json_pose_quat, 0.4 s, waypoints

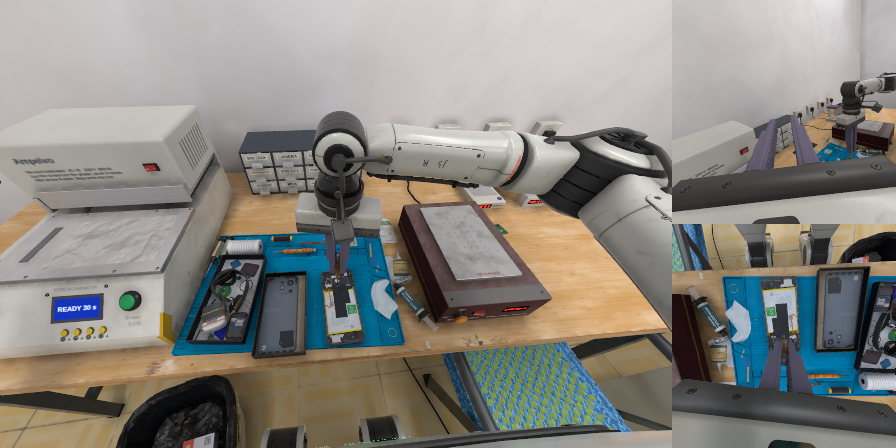R 407 -33 94, 1 0 -100, 19 98 0, 9. L 377 344 355, 73 -68 1, -68 -73 0, 24. Base. Head -5 46. Camera 150 -7 480, 69 -6 -72, -9 -100 0
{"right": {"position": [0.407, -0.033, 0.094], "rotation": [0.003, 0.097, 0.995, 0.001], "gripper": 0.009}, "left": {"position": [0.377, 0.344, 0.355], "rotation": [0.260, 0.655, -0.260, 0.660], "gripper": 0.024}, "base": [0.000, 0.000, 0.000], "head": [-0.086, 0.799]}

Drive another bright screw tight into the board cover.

{"right": {"position": [0.407, -0.034, 0.092], "rotation": [0.002, -0.047, 0.999, -0.001], "gripper": 0.000}, "left": {"position": [0.377, 0.345, 0.354]}}
